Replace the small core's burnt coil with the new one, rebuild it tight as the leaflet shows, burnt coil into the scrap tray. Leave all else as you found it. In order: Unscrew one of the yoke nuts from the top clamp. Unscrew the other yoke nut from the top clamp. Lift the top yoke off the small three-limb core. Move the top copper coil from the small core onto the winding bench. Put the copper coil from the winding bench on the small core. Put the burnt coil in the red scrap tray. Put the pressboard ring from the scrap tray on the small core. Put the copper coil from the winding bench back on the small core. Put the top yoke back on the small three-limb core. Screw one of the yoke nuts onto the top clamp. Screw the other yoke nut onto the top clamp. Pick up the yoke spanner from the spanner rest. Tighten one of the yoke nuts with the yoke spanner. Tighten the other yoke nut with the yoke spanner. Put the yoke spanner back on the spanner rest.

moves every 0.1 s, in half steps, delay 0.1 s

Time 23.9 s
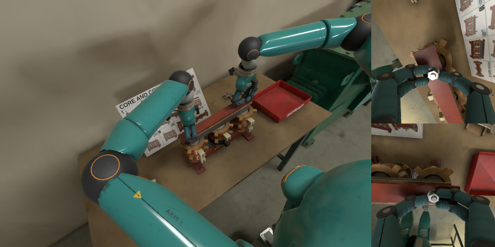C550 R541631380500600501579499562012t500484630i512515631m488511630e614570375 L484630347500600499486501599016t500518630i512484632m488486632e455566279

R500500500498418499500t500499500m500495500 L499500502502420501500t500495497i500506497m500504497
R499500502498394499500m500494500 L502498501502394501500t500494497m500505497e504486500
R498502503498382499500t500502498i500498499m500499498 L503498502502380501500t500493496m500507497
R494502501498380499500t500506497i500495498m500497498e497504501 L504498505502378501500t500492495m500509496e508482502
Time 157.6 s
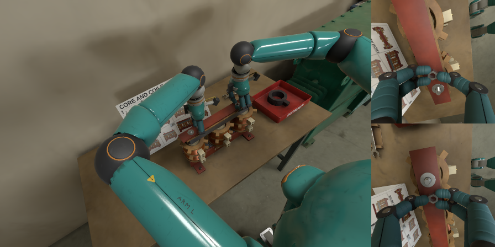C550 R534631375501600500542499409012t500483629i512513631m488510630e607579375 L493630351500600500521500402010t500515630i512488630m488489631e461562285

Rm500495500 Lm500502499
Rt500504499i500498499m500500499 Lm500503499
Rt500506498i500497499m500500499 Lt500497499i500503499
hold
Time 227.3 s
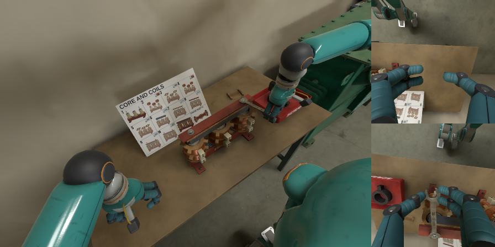C550 R562626352501600501422501438023t500477646i512518645m488515645e631574375 L451615277500600500414499449035t500526629i512475631m488475630e450561203

R443498475500538504500
R441498478500538504500
R440498483500536504500
R444498488500530504500i500479492m500480490
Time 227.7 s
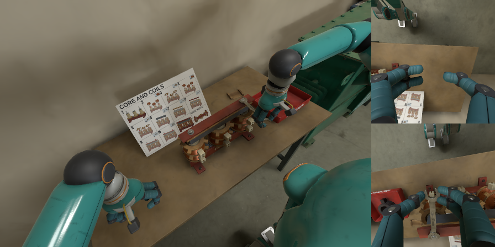C550 R553626348501600500407501462023t500476646i512516645m488514645e620573376 L451615277500600500414499449035t500526629i512475631m488475630e450561203

R453498493500524504500
R467498496
Rt500537481i500478490
hold
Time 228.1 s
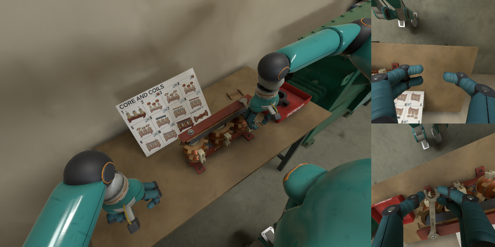C550 R547626346502600500402502479023t500475646i512516645m488514645e613573375 L451615277500600500414499449035t500526629i512475631m488475630e450561203

hold
R490498501
R501498503501494503500
R507498504501492503500
R511498504501492503500
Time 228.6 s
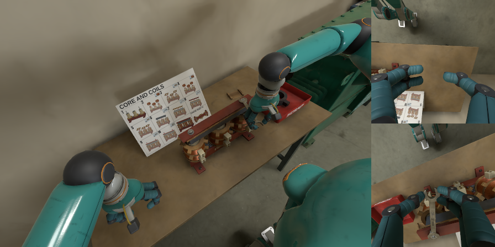C550 R547626346501600500402501478023t500476645i512516645m488514645e614573375 L451615277500600500414500449035t500526629i512475631m488475630e450561203

Rt500535482i500476489m500478489
hold
R499500502
hold
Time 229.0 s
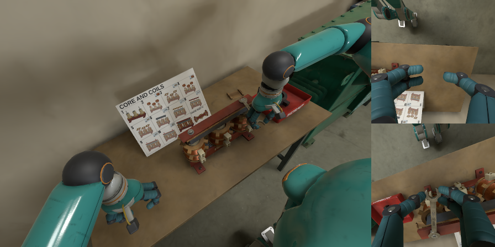C550 R549626346500600500403500475023t500477645i512518646m488516645e616573375 L450615277500600500414500449035t500526629i512475631m488475630e450561203

Rt500533484m500476489
R495500501
R493500500500502500500
R493498500
hold
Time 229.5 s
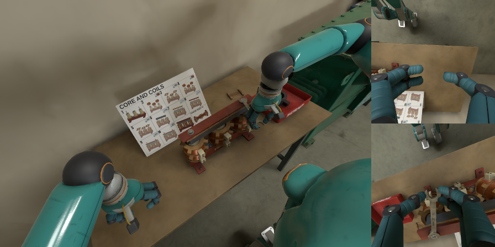C550 R548626346500600500403500476023t500477645i512518646m488516645e616574375 L450615277500600500414500449035t500526629i512475631m488475630e450561203

hold
hold
R501500503502498501500e504492500
R505500503502496501500
hold
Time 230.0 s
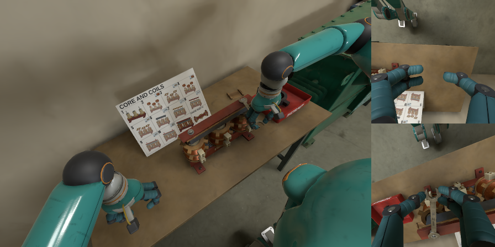C550 R548626346500600500403500476023t500477645i512518646m488516645e616573375 L450615277500600500414500449035t500526629i512475631m488475630e450561203

hold
hold
hold
R502500497
R506500490
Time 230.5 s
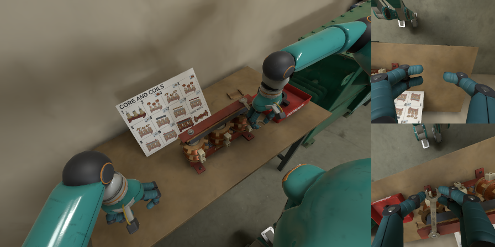C550 R549626346500600500403500475023t500477645i512518646m488516646e616572375 L450615277500600500414500449035t500526629i512475631m488475630e450562203

R509500482
R510500480i500474488m500475487
R510498480
R509498482
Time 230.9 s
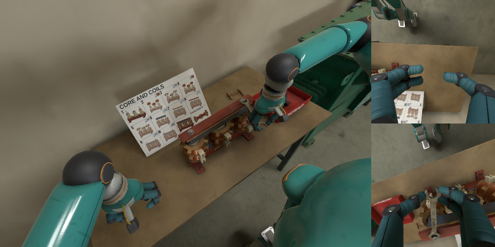C550 R550626343500600500403500475023t500477645i512518646m488516646e617572375 L450615277500600500414500449035t500526629i512475631m488475630e450562203

R506492487
R503484490
R504466493
R500452496500496500500
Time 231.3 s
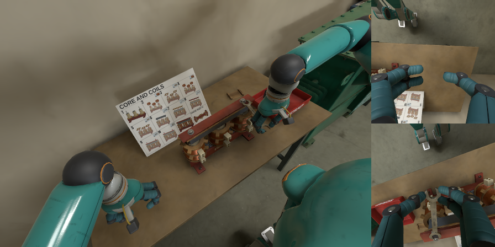C550 R552624340500600500403500475023t500477645i512518646m488516645e616571375 L450615277500600500414500449035t500526629i512475631m488475630e450562203

R491460504500484500500
R483478513500472500500
R477492519498466499500
R475498522501464498500
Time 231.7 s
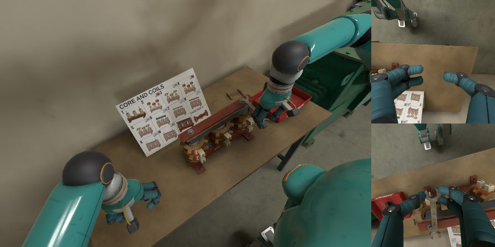C550 R550617341500600500407500464023t500477645i512518646m488516645e615568375 L450615277500600500414500449035t500526629i512475631m488475630e450562203

R475502522501464498500
R474500519500462500500
R474500519500462500500
R475500522500464500500
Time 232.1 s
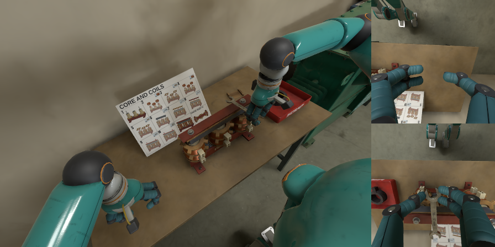C550 R545617346500600499420500440023t500477645i512518646m488516645e611570375 L450615277500600500414500449035t500526629i512475631m488475630e450562203

R475500522500464500500
R475500522501462503500
R473500521502462501500e485502498
R475500522500462500500e483500497
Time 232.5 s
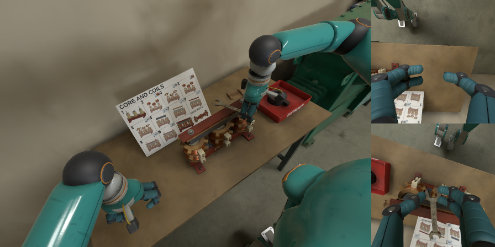C550 R539617350500600499439499420023t500477645i512518646m488516645e608572375 L450615277500600500414500449035t500526629i512475631m488475630e450562203

R476500521500464500500
R478502522500464500500
R478500522500462500500
R478500522500462500500
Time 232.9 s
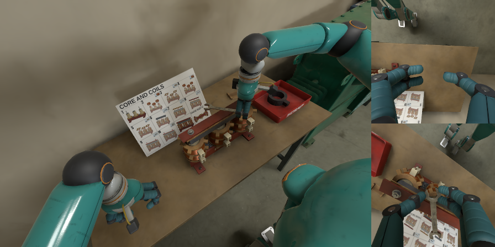C550 R534617355500600498463499407023t500477645i512518646m488516645e604573374 L450615277500600500414500449035t500526629i512475631m488475630e450562203

R478502522500462500500
R479502523500462500500t500532485m500474487
R479500523500462500500
R479500523500464500500
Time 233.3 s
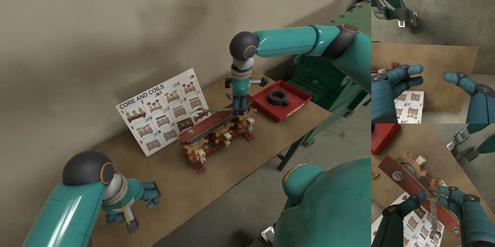C550 R529617360500600498491498400023t500477645i512518646m488516645e600575373 L450615277500600500414500449035t500526629i512475631m488475630e450562203

R479500523499464502500
R478502522499462502500
R479502523500462500500
R479502523502462501500
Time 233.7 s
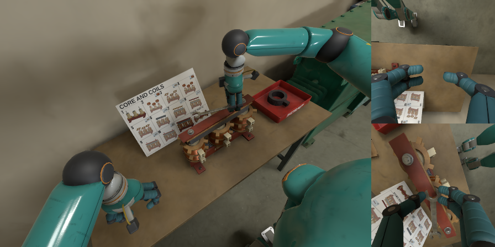C550 R525617365500600497519497402023t500477645i512518646m488516645e596576372 L450615277500600500414500449035t500526629i512475631m488475630e450562203

R479500523502464501500
R479502523500464500500
R480508521500466500500
R482516517500470500500
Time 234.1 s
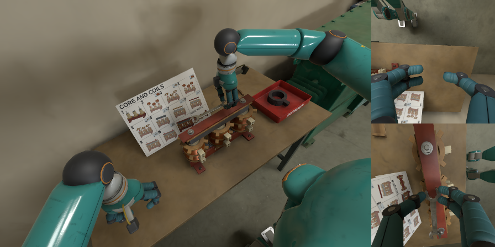C550 R520618370501600498545498411023t500477645i512518646m488516645e592576371 L450615277500600500414500449035t500526629i512475631m488475630e450562203

R489528510499480502500
R496536507499490502500
R499526502
hold
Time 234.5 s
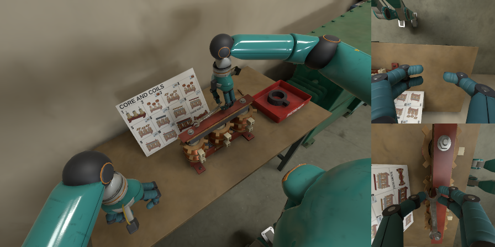C550 R518623373500600497558498419023t500477645i512518646m488516645e590579370 L450615277500600500414500449035t500526629i512475631m488475630e450562203

hold
Rt500532486m500474486
hold
R497500498
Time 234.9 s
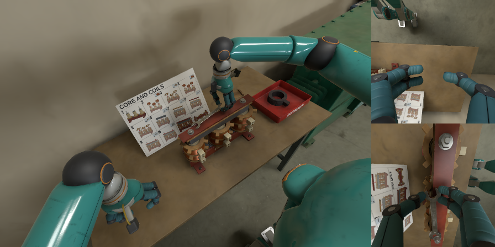C550 R518624372500600497559498419023t500477645i512518646m488516645e590580370 L450615277500600500414500449035t500526629i512475631m488475630e450562203

R494500494498500499500
R491500492
R491500492498500499500e491494495
R492500493e493492496
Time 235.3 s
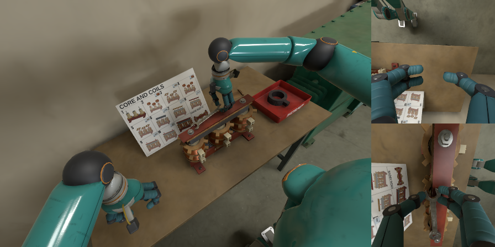C550 R516625371501600497559497419023t500477645i512517645m488516645e588580370 L450615277500600500414500449035t500526629i512475631m488475630e450562203

R494498491
R492500490
R492500490
R491502492499500502500
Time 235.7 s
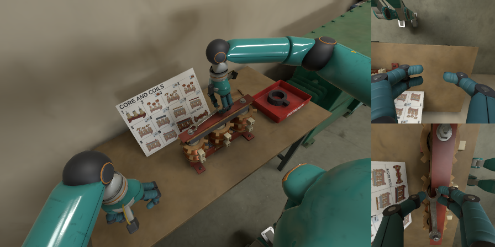C550 R515625370501600496558496419023t500477645i512517645m488516645e587579369 L450615277500600500414500449035t500526629i512475631m488475630e450561203

R492502493
R494502491
R494502491
R492502490
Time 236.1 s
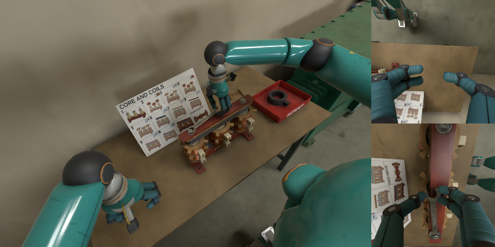C550 R513625368501600496558496419023t500477645i512517645m488516645e585579368 L450615277500600500414500449035t500526629i512475631m488475630e450561203

R494502494
R498500496
hold
hold
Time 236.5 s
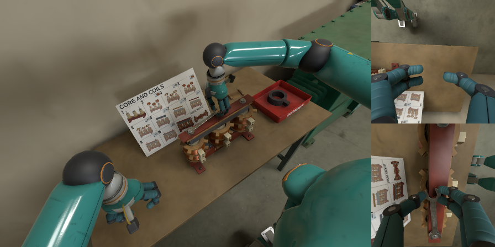C550 R512626367501600496558496419023t500477645i512518645m488516645e584580368 L450615277500600500414500449035t500526629i512475631m488475630e450561203

R498500499
R500500496502502501500
R506502487506510501500
R512502477508520502500
R516500465505530503500
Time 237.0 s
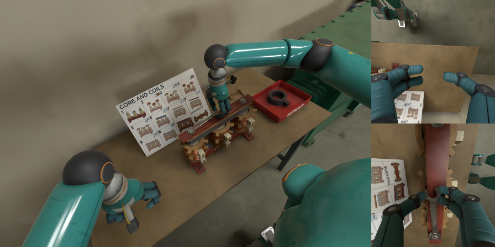C550 R513626365500600499554499416023t500477645i512517645m488515645e585580368 L450615277500600500414500449035t500526629i512475631m488475630e450561203

R517498456501536503500
R517498449499538502500
R513498447497538501500
R510498445497538501500e498494499
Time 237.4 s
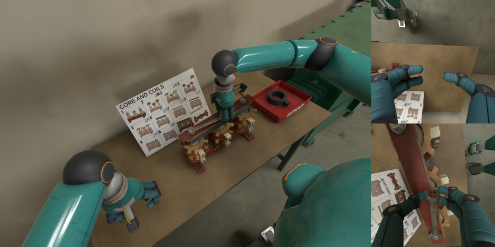C550 R517626357499600501531501405023t500476646i512517645m488515645e588580370 L450615277500600500414500449035t500526629i512475631m488475630e450561203

R506500443497538501500e495492497
R502498443499538502500
R497498442499538502500
R493498442497540501500t500534484i500476489
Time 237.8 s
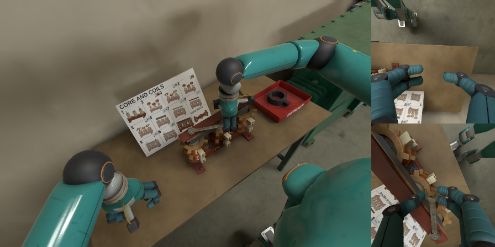C550 R519626347500600501503501400023t500476646i512516645m488514645e588579369 L450615277500600500414500449035t500526629i512475631m488475630e450561203

R487498441497540501500
R484498441496538502500
R480498441498538503500
R474498442498538503500
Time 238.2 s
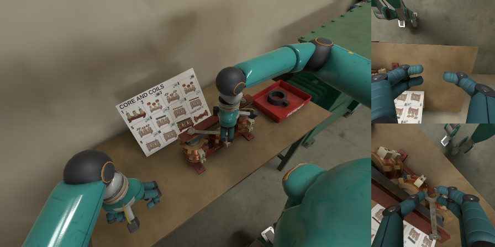C550 R517626337501600501474501403023t500475646i512516645m488514645e584579367 L451615277500600499414499449035t500526629i512475631m488475630e450561203

R469498444498538503500
R465496446498538503500
R461496448498538503500e461488472
R457498451498538503500t500536483i500478490m500478488e461488472
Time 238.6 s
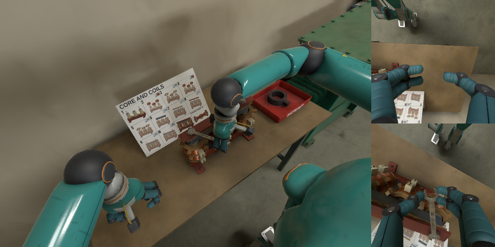C550 R514626329501600501451502413023t500474646i512515645m488513644e577578363 L451615277500600499414499449035t500526629i512475631m488475630e450561203

R453498453497538505500
R451498457497538505500t500539480i500480490m500482491
R451496461497534505500
R453498469498528503500
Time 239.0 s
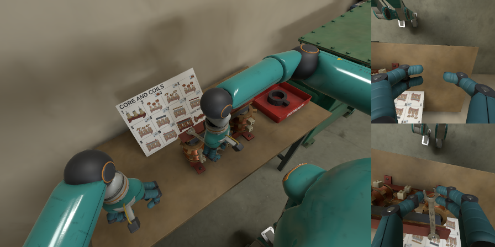C550 R506626320502600501426502432023t500473646i512514645m488512644e569576357 L451615277500600500414499449035t500526629i512475631m488475630e450562203

R462496477500520504500
R473496486
R480498490
hold
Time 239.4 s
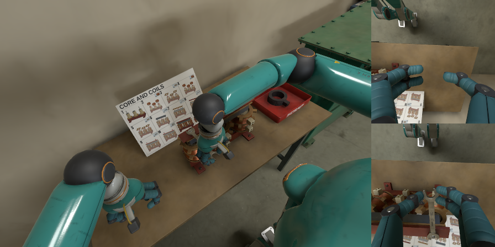C550 R503626317502600501419502442023t500473646i512514645m488512644e565576353 L451615277500600500414499449035t500526629i512475631m488475630e450562203

hold
R490498497497496505500
R499498502497494505500
R503498507498492503500
R506498509499492502500
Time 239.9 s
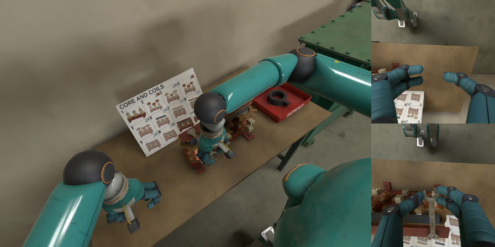C550 R503626318501600501419501441023t500474646i512515645m488512644e566576354 L451615277500600500414499449035t500526629i512475631m488475630e450562203

R505498508t500536482i500477489m500479490
hold
Rt500534484i500475489m500477489
hold
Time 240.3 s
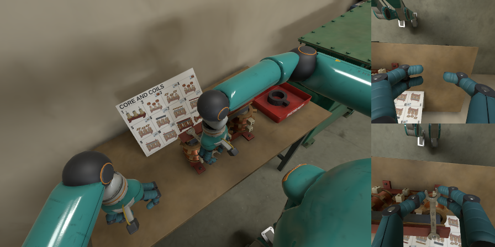C550 R505626319500600500422500438023t500477645i512517645m488515645e567576356 L450615277500600500414500449035t500526629i512475631m488475630e450562203

R499498502
R504498498
R509500494
R514500488
R517498484
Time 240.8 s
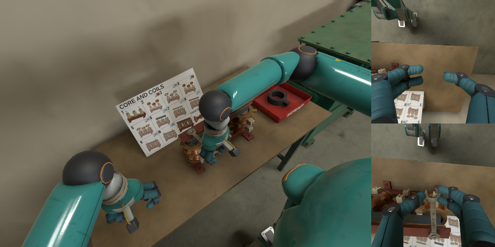C550 R506626318500600500422500438023t500477645i512517645m488515645e568576356 L450615277500600500414500449035t500526629i512475631m488475630e450562203

R517498484
R515500486
R511494490
R509484494i500475488m500476488
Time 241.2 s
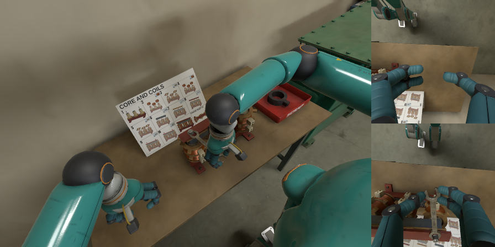C550 R509626315500600500422500438023t500477645i512517645m488515645e569576357 L450615277500600500414500449035t500526629i512475631m488475630e450562203

R507464497e505474499
R509452505500496500500e511466502
R522458534500488500500
R540474566500480500500
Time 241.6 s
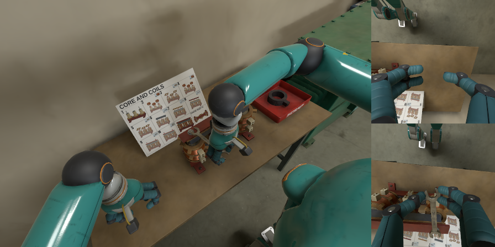C550 R511618315500600500423500436022t500477645i512517645m488515645e570572357 L450615277500600500414500449035t500526629i512475631m488475630e450561203

R549484586500474500500
R552492592501472498500e579484543
R551494594501472498500e582482538
R551492594501472498500e578494533
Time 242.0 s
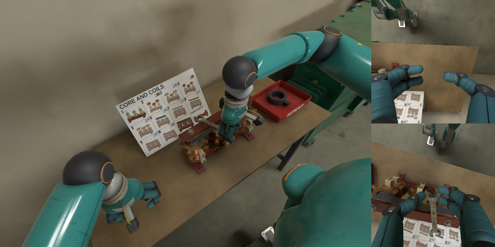C550 R522615334500600500437500423022t500477645i512517645m488515645e584570366 L450615277500600500414500449035t500526629i512475631m488475630e450562203

R551494594501470498500e574508528
R551494594501470498500t500533484m500475487e572510525
R551492594500472500500e572506520
R554498593498472499500
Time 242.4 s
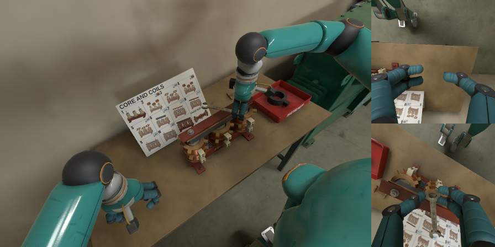C550 R533614353500600500455500411022t500477645i512517645m488515645e600570372 L450615277500600500414500449035t500526629i512475631m488475630e450561203

R552496592500472500500
R552498592500472500500
R555500591500472500500
R554502593499472502500
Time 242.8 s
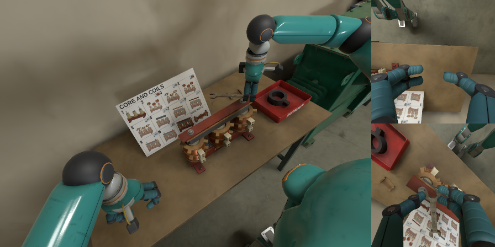C550 R544613373499600499474499403022t500477645i512517645m488515645e614573375 L450615277500600500414500449035t500526629i512475631m488475630e450562203

R554502593499472502500
R555504591499472502500
R553504590499472502500e537500497
R553504590498472503500
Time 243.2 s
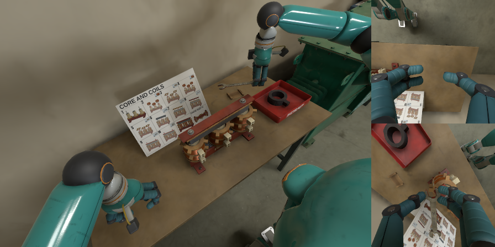C550 R554614391498600498492497400022t500477645i512517645m488515645e625575376 L450615277500600500414500449035t500526629i512475631m488475630e450562203

R555502591498472503500
R555506591499472502500
R553504590501472503500
R550502584498472503500t500533485i500474488m500474486
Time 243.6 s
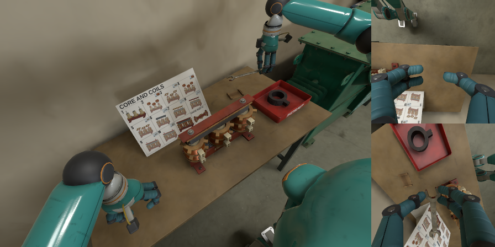C550 R567615413496600495515496401022t500477645i512517645m488515645e629576376 L450615277500600500414500449035t500526629i512475631m488475630e450561203

R540502569499478502500
R527502549502484501500
R513500524502490501500
R505498508
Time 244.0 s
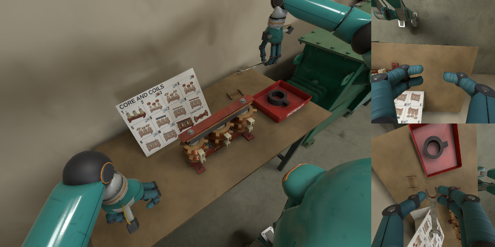C550 R575616426495600494529496405023t500477645i512517645m488515645e626576376 L450615277500600500414500449035t500526629i512475631m488475630e450561203

hold
hold
hold
hold
B504499500
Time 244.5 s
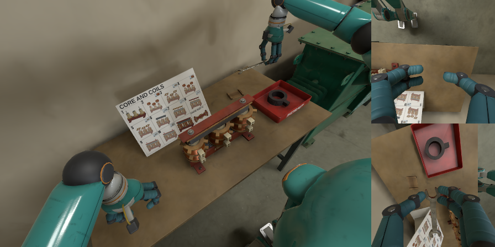C550 R575615426495600494530496405023t500477645i512517645m488515645e626576376 L450615277500600500414500449035t500526629i512475631m488475630e450561203

R500500500 B516495500
B532491500
B544487500
B548486500
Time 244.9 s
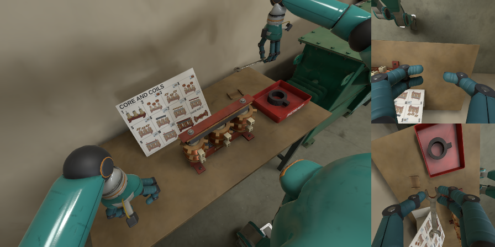C550 R574614431494600495530497405023t500477645i512517645m488515645e624576382 L449615282500600500414500449035t500526629i512475631m488475630e448561209

B544487500
B532491500
B515496500
hold
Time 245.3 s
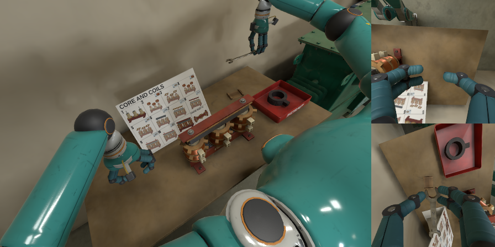C550 R569616452495600494530496405023t500477645i512517645m488515645e619576401 L443616303500600499414499449035t500526629i512475631m488475630e443561228

hold
hold
hold
Rt500532486m500474485
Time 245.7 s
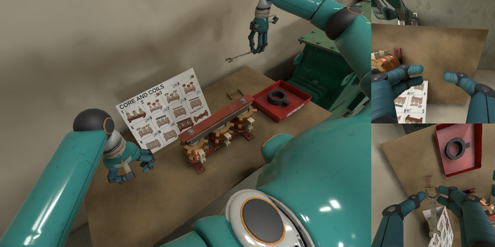C550 R569615451495600495530497405023t500477645i512517645m488515645e619576401 L444615302500600500414500449035t500526629i512475631m488475630e443561228

hold
hold
hold
hold
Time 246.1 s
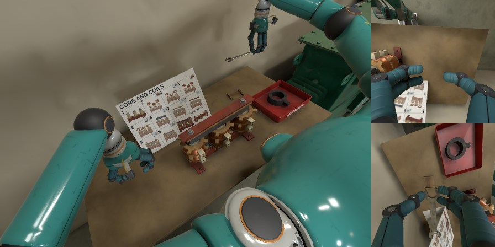C550 R569615452495600494530496405023t500476646i512516645m488514644e619576401 L444615302500600500414500449035t500526629i512475631m488475630e443561228

R498526503
R497554505
R497580505
R496592507
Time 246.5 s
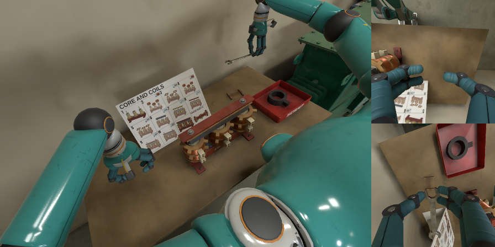C550 R568621452495600494530496405023t500476646i512516645m488514644e619578402 L443615302500600500414500449035t500526629i512475631m488475630e443561228

R493600508
R493602508
R493602508
R495602509e488542497
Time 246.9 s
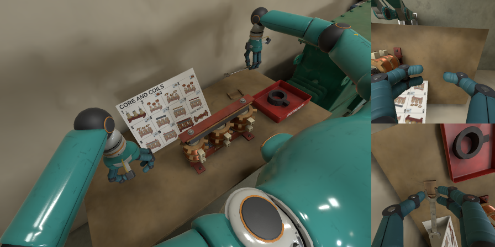C550 R567642454495600494530496405023t500476646i512516645m488514644e619589402 L444615302500600500414500449035t500526629i512475631m488475630e443561228

R496598507499500502500
R496592507
R495576504
R495554504
